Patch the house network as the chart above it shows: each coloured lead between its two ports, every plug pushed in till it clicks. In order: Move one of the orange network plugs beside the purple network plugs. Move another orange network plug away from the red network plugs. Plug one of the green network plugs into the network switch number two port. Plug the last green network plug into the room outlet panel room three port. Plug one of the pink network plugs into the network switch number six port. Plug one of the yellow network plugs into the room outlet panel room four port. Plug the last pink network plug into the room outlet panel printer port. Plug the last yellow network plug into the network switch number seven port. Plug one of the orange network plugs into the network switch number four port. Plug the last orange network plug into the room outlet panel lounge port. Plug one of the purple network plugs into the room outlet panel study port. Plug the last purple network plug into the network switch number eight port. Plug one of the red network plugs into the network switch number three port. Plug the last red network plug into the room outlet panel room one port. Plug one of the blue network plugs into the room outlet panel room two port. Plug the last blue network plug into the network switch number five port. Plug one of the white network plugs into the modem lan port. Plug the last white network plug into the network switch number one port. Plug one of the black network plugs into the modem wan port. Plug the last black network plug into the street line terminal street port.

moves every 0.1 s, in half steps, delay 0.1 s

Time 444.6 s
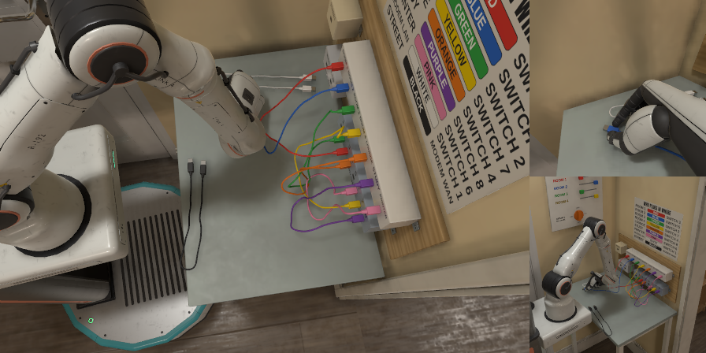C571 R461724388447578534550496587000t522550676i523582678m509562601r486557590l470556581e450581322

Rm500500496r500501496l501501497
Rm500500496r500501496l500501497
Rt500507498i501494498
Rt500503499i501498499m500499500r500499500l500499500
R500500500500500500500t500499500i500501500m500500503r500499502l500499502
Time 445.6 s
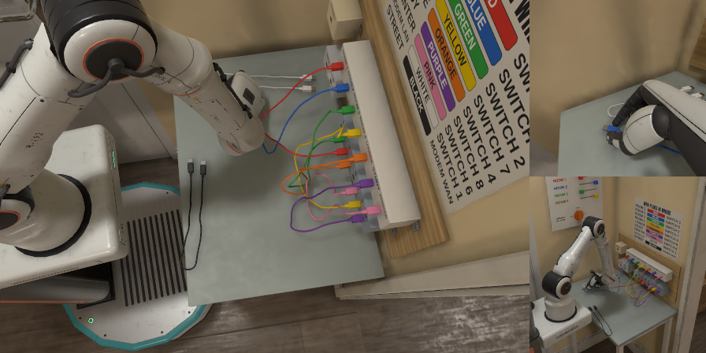C571 R461724389447578534554501584003t523549676i523584678m509562597r486557586l469557577e449580322

Rt498500500i499501500m500500508r499500507l501499507
R497502499t498504499i500497499m500500507r499501506l501499506
Rt499508498i501494498m500500501r499502501l501500501
Rt499509498i501493498m500500495r500500496l501501496
Rr500500496
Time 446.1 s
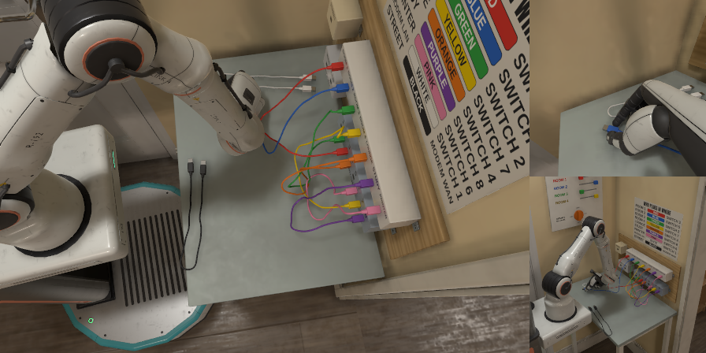C571 R461724389446578533554501584002t523550676i523583677m509562603r486557592l470556583e449580322

R497502499m500500496r500501496l501501497
Rm500500496r500501496l500501497
Rm500500496r500501496l500501497
Rm500500496r500501496l500501497
Rt499508497i501493498m500500496r500501496l500501497
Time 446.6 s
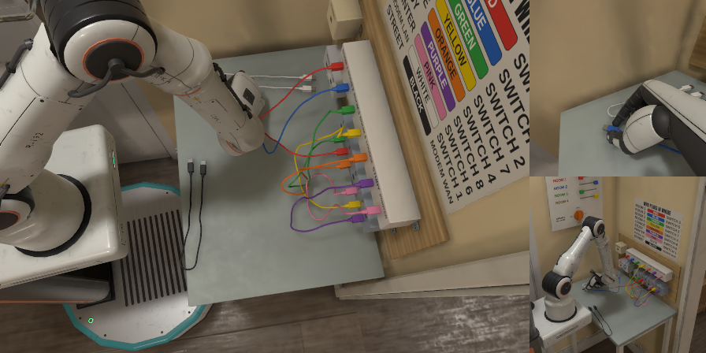C571 R461724389446578533554501584000t523551677i523583677m509562595r486558584l470558576e449580322

R500492500499502498500t499511496i501490497m500500496l500501497
R504480500499506498500m500501496r500501497
R518456499497516499500r499502498
R534436495496530497500t501507498i501493498
R546428493493544492500t501508498i501492498r499502499
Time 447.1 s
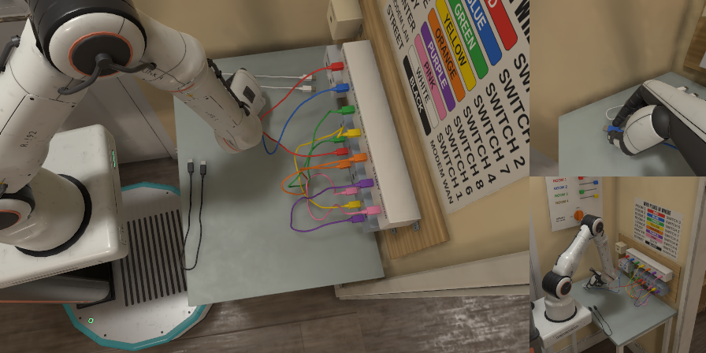C571 R463720389449578536559502581000t522551676i522583677m510563590r486560580l469559573e446576321

R552432490491554491500t501509497i501491497
R549436485489560492500t502511497i502489497
R540446481488558495500
R527456479491552496500
R518464479492546498500
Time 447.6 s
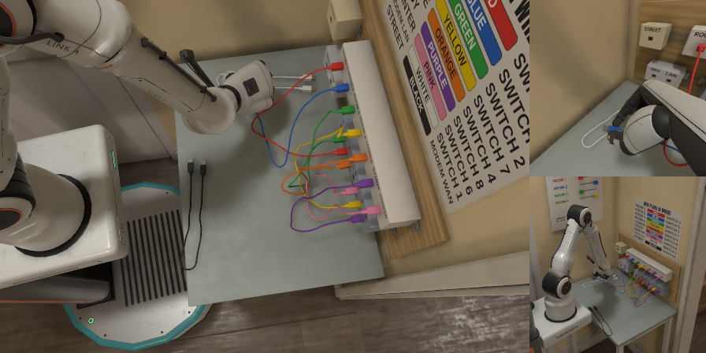C571 R478702387474584549591503542000t522551676i523582678m510563589r485561580l469559573e426558315

R514472479492540498500
R511476483494534497500
R508480485495530498500
R508482485495530498500
R507482487495528498500
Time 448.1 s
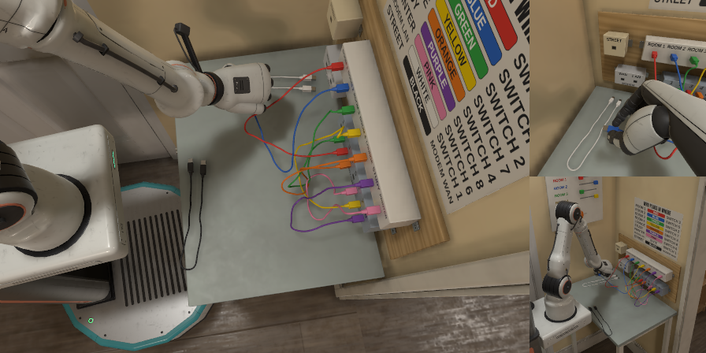C571 R483695382494586550600503507000t522551676i523582678m510563589r485561580l469559573e412552313

R507482487496526500500
R506484485496524500500
R508484485496524500500
R507484483496526500500
R506484478497530499500
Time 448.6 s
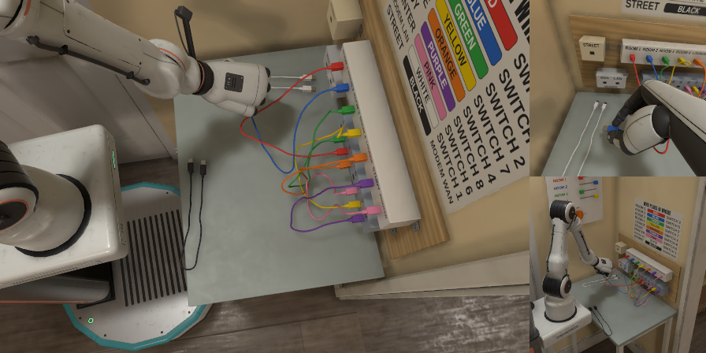C571 R485690378506588548598504482000t522551676i523582678m510563589r485561580l469559573e406549311

R505484475497532499500
R506482469497536499500
R507480462497540499500
R506480451498548501500
R504478441498556501500
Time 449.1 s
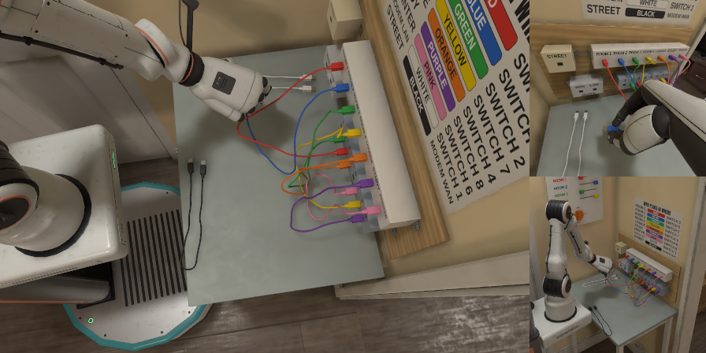C571 R487685371521588543587503451000t522551676i523582678m510563589r485561580l469559573e401548310

R505478429499562498500t503511497
R507480421501564497500
R514484413502560495500t500512497
R525490404501556490500
R531498406501548488500
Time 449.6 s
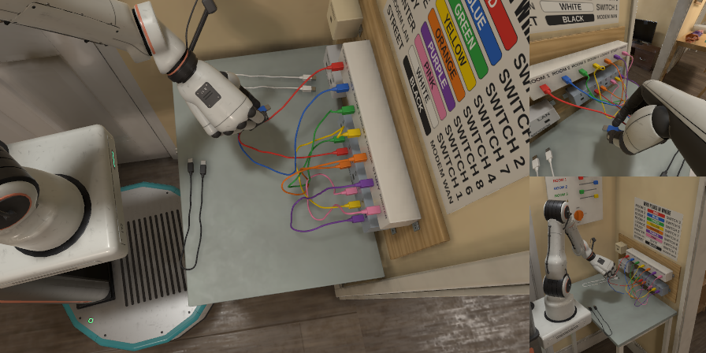C571 R490680351543586528549504413000t523551676i523582678m510563589r485561580l469559573e399547309

R530504418501538488500
R525504437500526491500i501488496
R516504457499516494500
R506500478498510496500
R501498490498504496500t501508498i501492498
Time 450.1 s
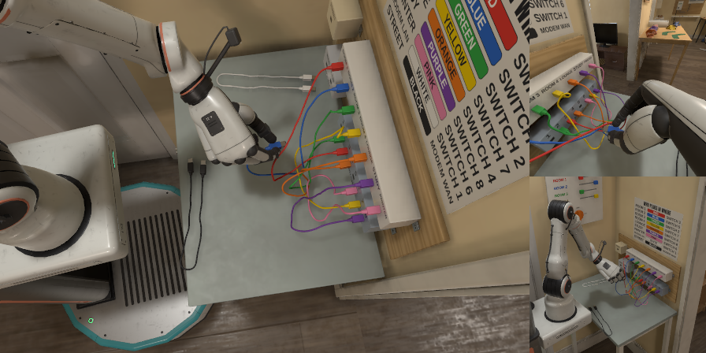C571 R498680331556581515521504402000t521552676i522582678m510563589r485561580l469559573e404549310

Rt501505499i501495499
Rm499500502r500500501l501500501
Rt501506498r500499502
Ri501494498m500500502l501499502
hold
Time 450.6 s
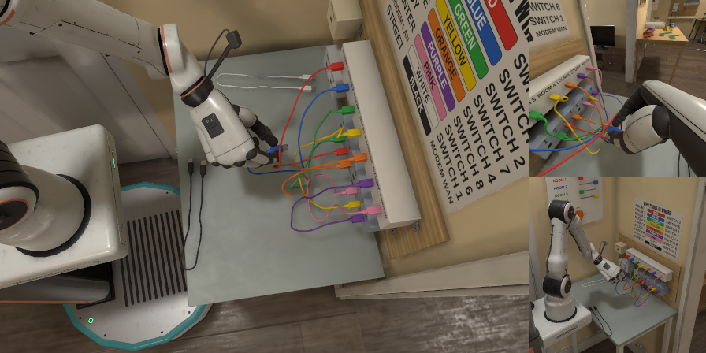C571 R498680330558581513519503402001t521551677i523583678m509563591r486561581l469559573e404549311

R502500499
hold
R501500497
hold
hold
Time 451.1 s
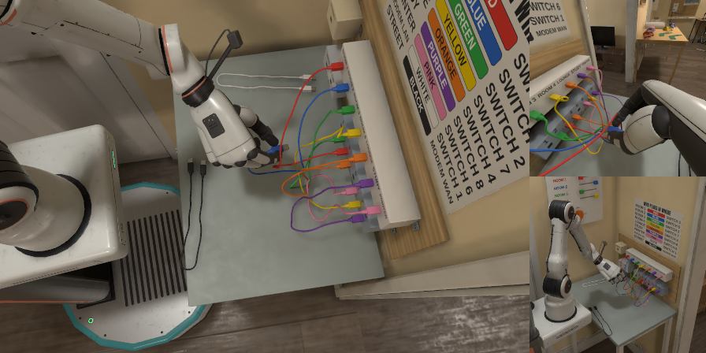C571 R499680330558581513519503402001t521551676i523583678m510563591r486560582l469558574e405549311

R496496497498498505500
R496492497498494513500
R495484496497490524500
R493480492494484535500
R492476493490476540500t501508498i501493498
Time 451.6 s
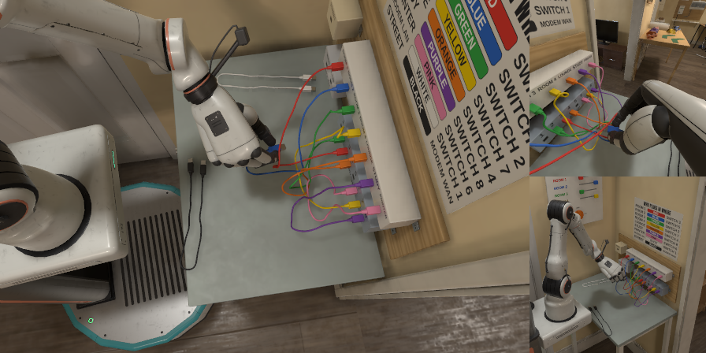C571 R497678329546588514524503403001t521551676i523583678m510563591r486560582l469558574e402548308

R489472492486470542500
R485472494483466539500t501509498i501491498r500501499l500501499
R484474495480464534500t501510497i501490497m500500499r500501498
R486478496480466527500t501511497i501489497l500501498
R489482497484472520500t502513496i502488496m500501498
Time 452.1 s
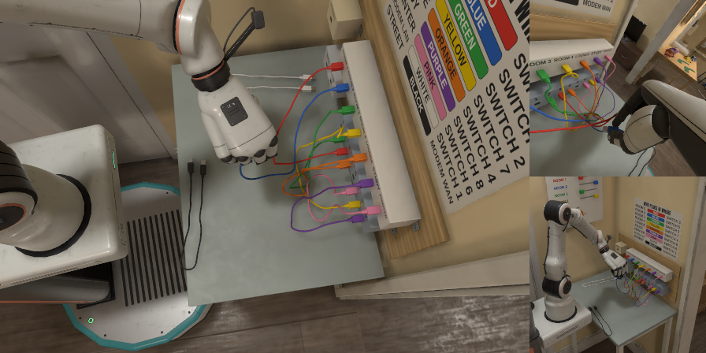C571 R491672328507600506553501415000t521551677i523582678m510563591r486561580l469559573e397546302

R493488499487480514500i502487496
R495492498493488508500r500501499
Rt502511497i501489497
Rt501508498i500493498
R499498498500500500500t501507498i500494498m500499501r500500501l501500501
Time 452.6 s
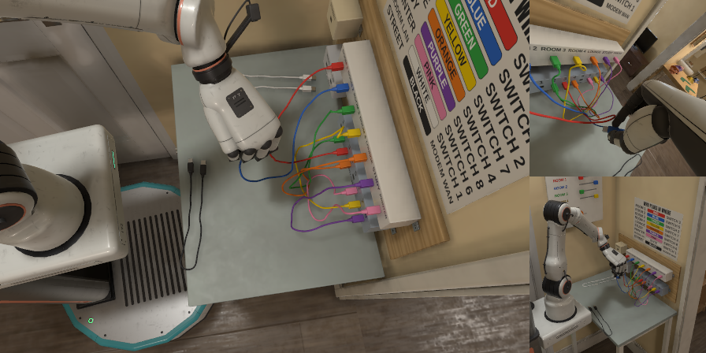C571 R490670327499600500562501421000t521551677i523582678m510564589r486561579l469559572e397546301

Ri501494498m500499502l501499501
Rr500499502l501499502
R494498494m499500502
R486496487
R477494478
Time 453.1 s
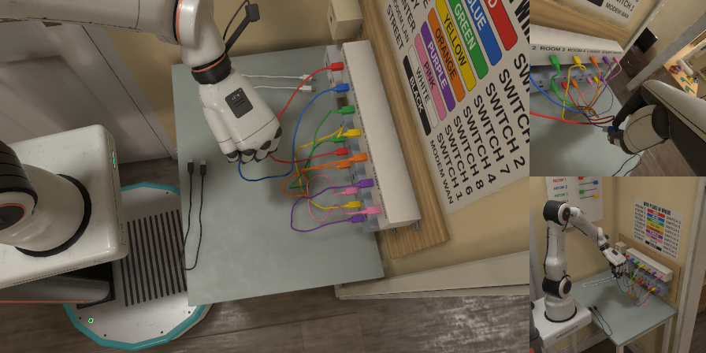C571 R489670327499600500562501421000t521551677i523582678m509563591r486560582l469558574e397546301

R471492472
R475492475
R483494482
hold
hold
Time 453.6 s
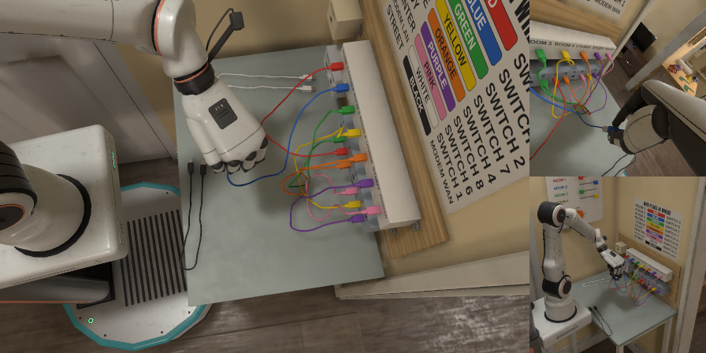C571 R483668321500600500562501421000t521551677i523583678m509563592r486560582l469558574e390545296

R499500498498500501500
hold
hold
hold
hold
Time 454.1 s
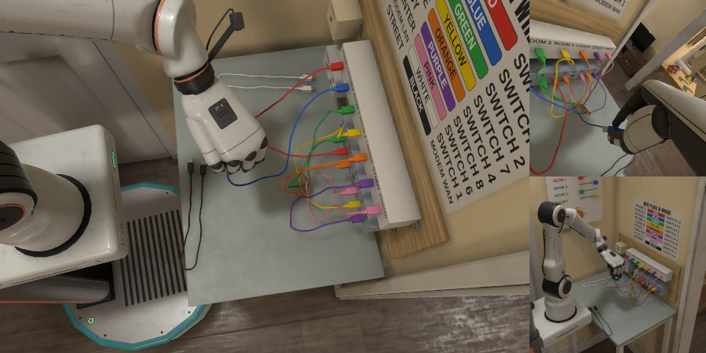C571 R483668321499600500562500421000t521551677i523583678m509563592r486560582l469558574e390545296

hold
hold
hold
hold
hold
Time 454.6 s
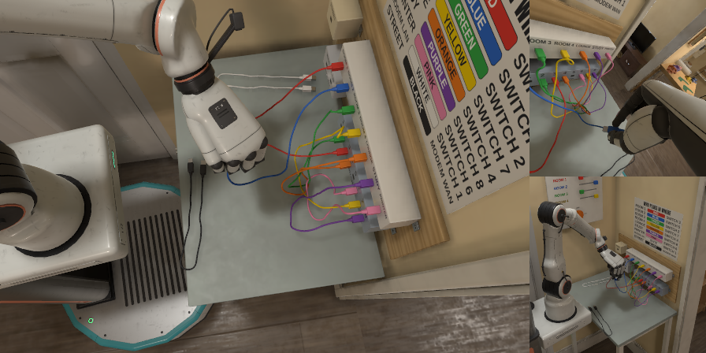C571 R483668321499600499562500421000t521551677i523583678m509563592r486560582l469558574e390545296

hold
hold
hold
R501504497504506498500
R503512496508512493500
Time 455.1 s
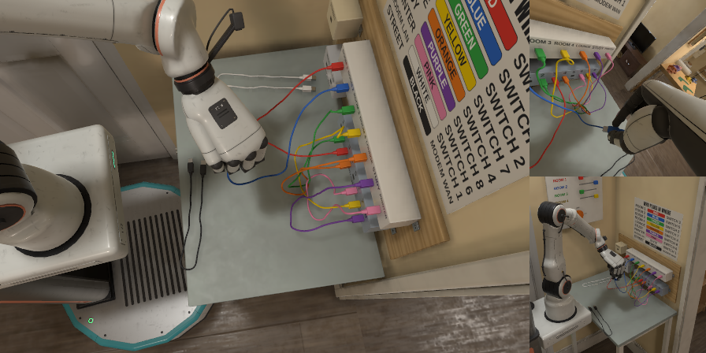C571 R483668321499600500561500421000t521551677i523583678m509563592r486560582l469558574e390545296

R506526494513522486500t501506498m500499501r500499501l501499501
R508538493517532482500i501494498m500499502
R510550493521540475500t501507498
R511556494520542471500t501508498i501493498
R509564495515538469500t502509498i501492498m500501498r499501499l500501499
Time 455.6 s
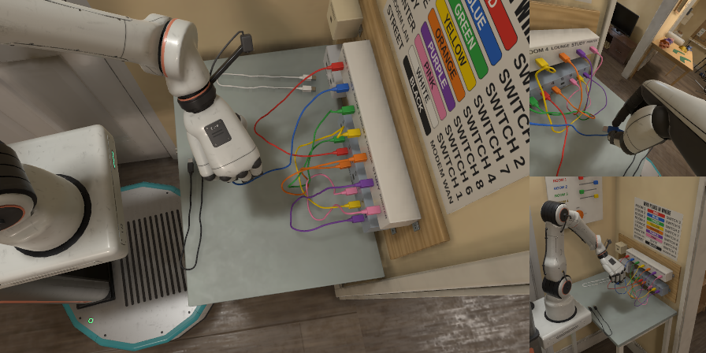C571 R487678321518598513537505407000t521551676i523582678m509562593r486559583l470557575e394545299

R507570496511532467500t501510497i501490497m500501497r499501498l500501498
R508580498507526467500t501511497i501489497m500501497r499501497l500501498
R506584499504518470500m500501498r500501498l500501498
R507586501501514472500
R505586502499510473500t502512497m500500499r500501499
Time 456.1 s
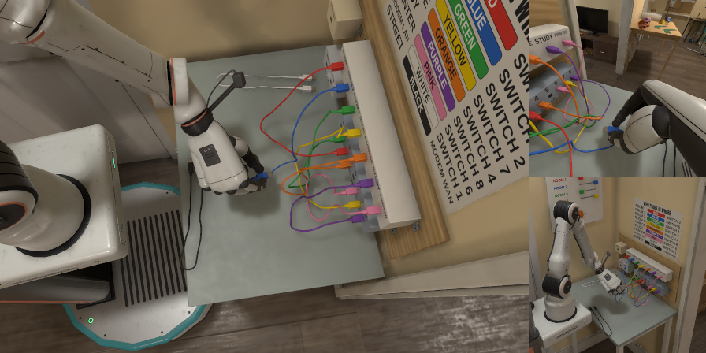C571 R491702320550586511513505401000t520551677i522582678m509564590r486561580l469559573e416554318

R505582502499506478500
R504576500499506482500
R502564499498504488500
R499548498
R499532498
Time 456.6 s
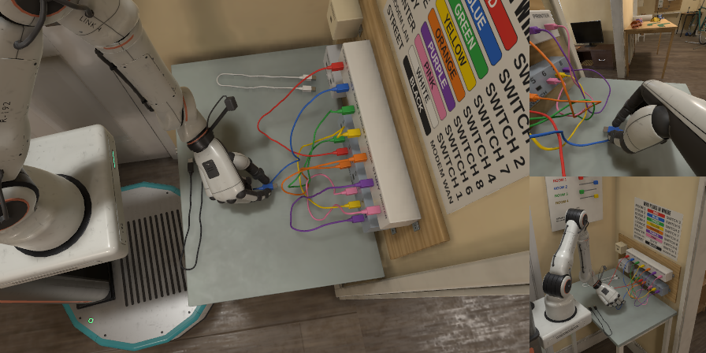C571 R493719320562578507509502400000t520551677i522582678m509564590r486561580l469559572e430570334

R499518498
R499510498t502510497i502491497m500500499
Rt502507498i501494498m501500500
Rt501506498i501495498m500499502r500499502l501499502
Rm500499504r500499503l501499503
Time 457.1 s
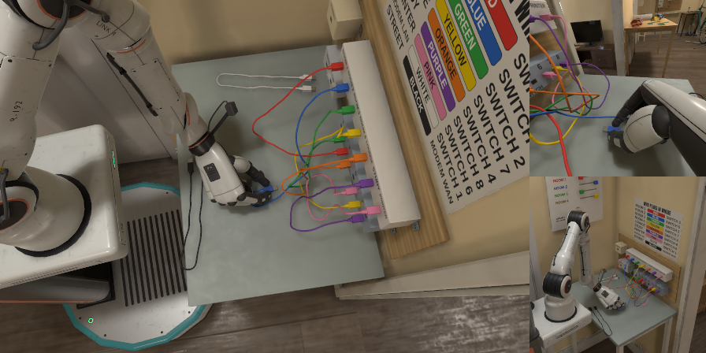C571 R493723320562578507509502400001t521551677i523582678m510564589r486561580l469559572e433574337

R499500498502500499500r500499503l501499503
Rm500500503r500499502
R499498498
hold
hold
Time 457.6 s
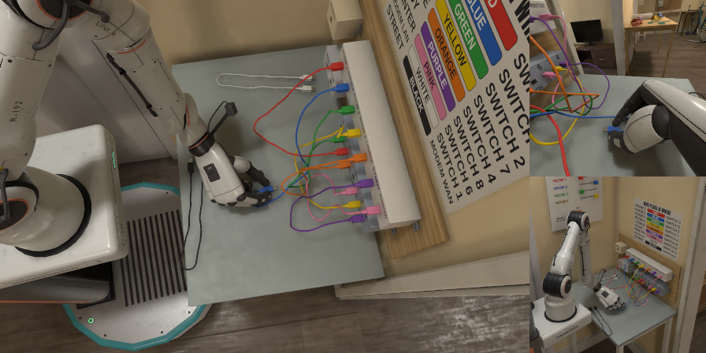C571 R493723320563578508509503400000t521551677i523583678m509563594r486559583l469558576e433574337

hold
hold
hold
R499502498t501505499i500495499m500500501r500500501l501499501
R499504498l501499502
R499504498m500499502r500500502
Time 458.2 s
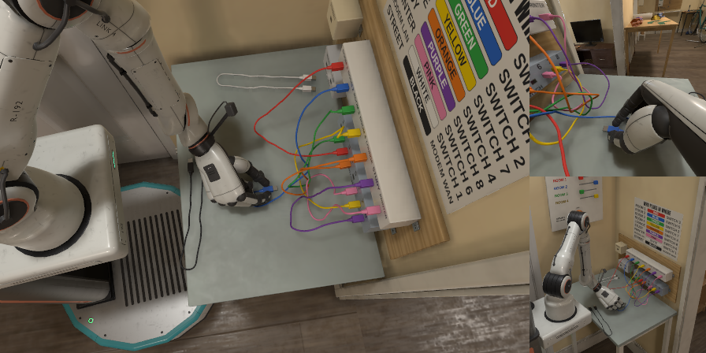C571 R493724320563578508509503400000t521552677i522583679m510563595r486559584l470557576e434575337

R499504498
hold
hold
R500504500496500500500
R498504501491500500500
R498504501493500499500t499504499
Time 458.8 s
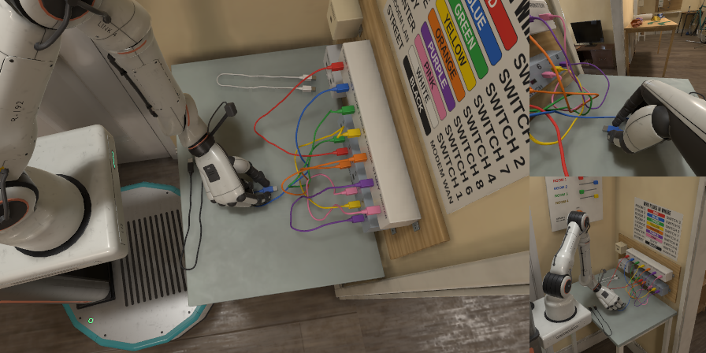C571 R493724320563577507509501400000t522552677i522583679m510562596r486559586l470557578e434575338

Rt498504499m499500501
Rt497503499r500499501l500500501
hold
Rt497505499i501492498m500500501
Rt498508498i502489497m500501499r500501499l501500499
Rt498511497i503486496m500501497r500501497l501501497
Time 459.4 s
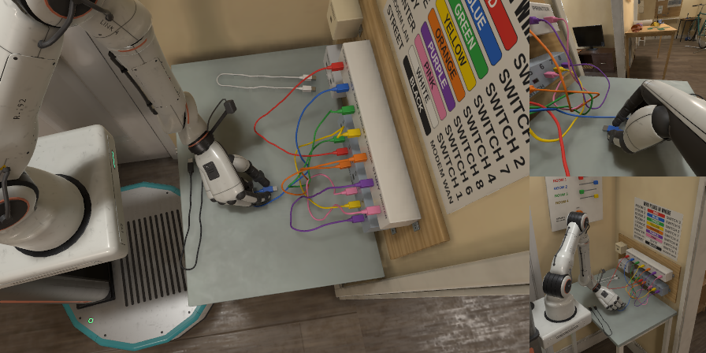C571 R493724321563577505509498400000t522552677i522584679m509562597r486558587l469557578e434576339

Rm500500496r500501496
Rm500500496r499501496l500501497
Rm500500496r499501496l500501497
hold
Rm500501497r500502498l500501498
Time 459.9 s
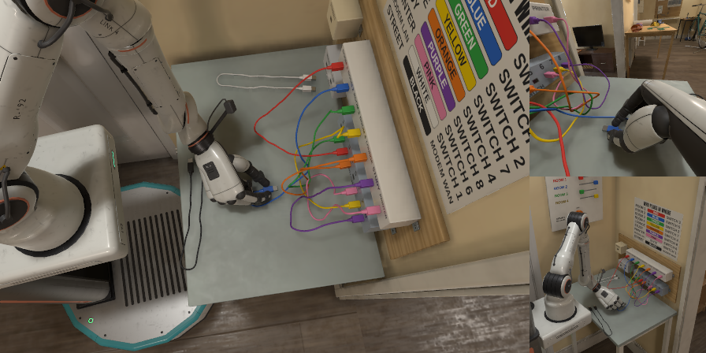C571 R493724321563577505509498400000t522552677i524583679m509563591r486560581l469559574e434576339

R498494496
R496480497
R493454499t499510497i500489496
R489428501501502502500t502507498i500493498
R491410505500502504500t502502500m500500501r500499501l501499501
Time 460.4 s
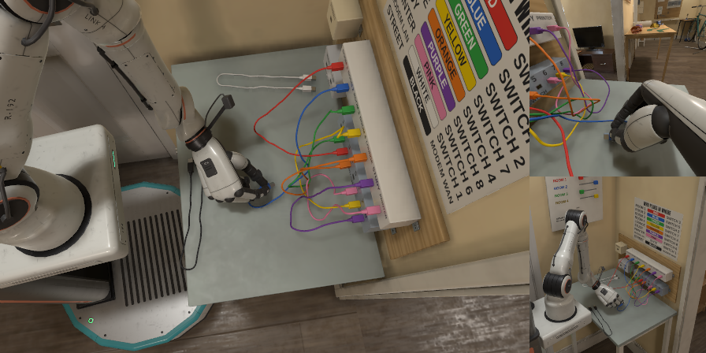C571 R492717321563578505509498400000t519558675i524575676m509564589r486561580l469559572e430572337

R496404509501502506500t502503499i500499500m500500502
R500400513501502506500t502501501i500500501m500498516r500496514l501496512
R509402516501502506500t501502501
R527414520i500498501
R549426523t501501500i500499500
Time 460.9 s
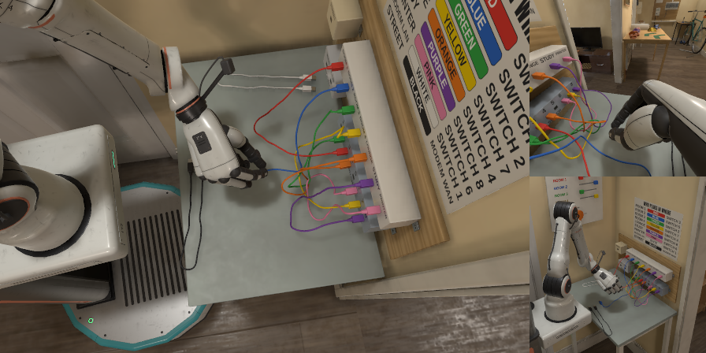C571 R493688325558581505508500400000t520558677i523577678m509561605r486557593l469555584e410552317

R567456523501502497500t502506498i501494498m500500499r500500499l501501499
R551482514t501505499i500495499m500500495r500500496l501501496
R521496505t501505499i500496499
Rm500500495r500500496l500500496
Ri501496499m500501496r500501496l500501497
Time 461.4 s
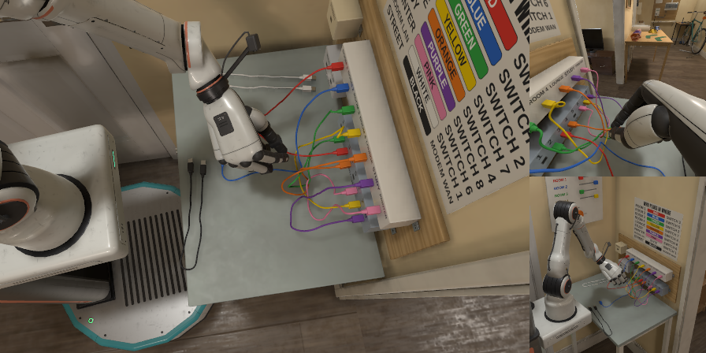C571 R503683328559581504507500400000t520558677i523575678m509562600r486557590l470556581e411552316

R499498498500500500500m500500497
R499500498499496503500t501502499i500498499m500500499r500501499l501500500
R497504499500490504500t501495499i499505499m500500504r500500503l500500502
R494510501501480511500t501489499i498513500m500500508r500498504l500499506
R488516504498470517500t501488500m500500503r500498504
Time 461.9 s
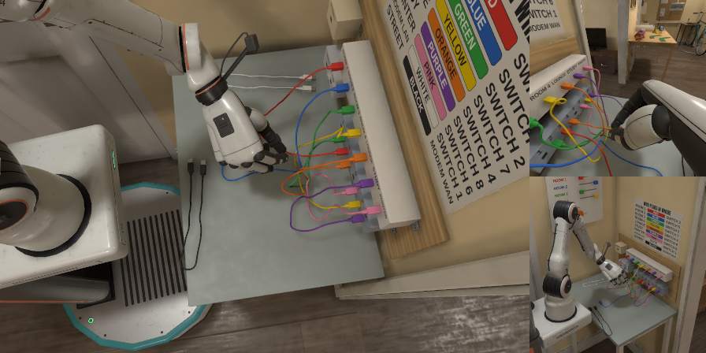C571 R502684329556582507512500401000t521556676i523577678m509562600r486558589l470557580e411552316

R485520506496460522500m500500503r500500503l501499504
R483522507494452526500m500500502r500501502
R486524508491448525500t500499500r500501502
R485526510490446524500
R487524509490444519500
